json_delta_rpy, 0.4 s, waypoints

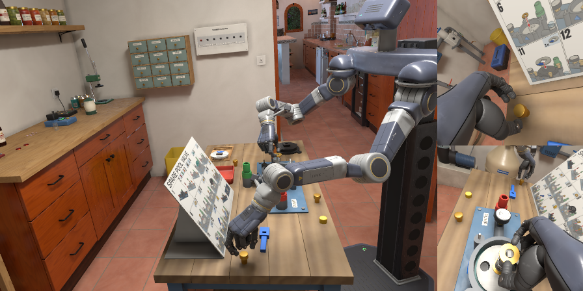R 443 -106 129, -25 21 -95, 64 77 0, 19, tips 16 23 107, 17 69 108, 6 45 62, -10 43 56, -22 42 51. L 732 317 49, 0 0 -100, -100 -9 0, 38, tips 15 -20 125, 23 -73 126, 7 -73 126, -10 -40 66, -21 -39 59. Base. Camera 923 1073 659, -18 -92 -34, -97 23 -10

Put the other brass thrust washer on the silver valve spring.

{"right": {"position": {"x": -0.1, "y": 0.0, "z": -23.5}, "rotation": {"roll": 0.0, "pitch": -0.1, "yaw": 0.0}, "grip": 0.03, "thumb": {"thumb_x": -0.1, "thumb_y": 6.8, "thumb_z": -3.0}, "index": {"index_x": 1.1, "index_y": -8.0, "index_z": -3.3}, "middle": {"middle_x": 0.0, "middle_y": -0.8, "middle_z": 0.5}, "ring": {"ring_x": -0.1, "ring_y": 0.2, "ring_z": -0.1}, "little": {"little_x": 0.6, "little_y": -0.9, "little_z": 0.6}}, "left": {"position": {"x": 0.0, "y": -0.1, "z": 0.0}, "thumb": {"thumb_x": 0.1, "thumb_y": -0.1, "thumb_z": 0.0}, "index": {"index_x": 0.0, "index_y": 0.1, "index_z": 0.0}, "ring": {"ring_x": -0.1, "ring_y": 0.1, "ring_z": -0.1}, "little": {"little_x": 0.3, "little_y": 0.0, "little_z": 0.1}}, "base": {"forward": -0.3, "left": -0.1, "turn_left": 0.0}}
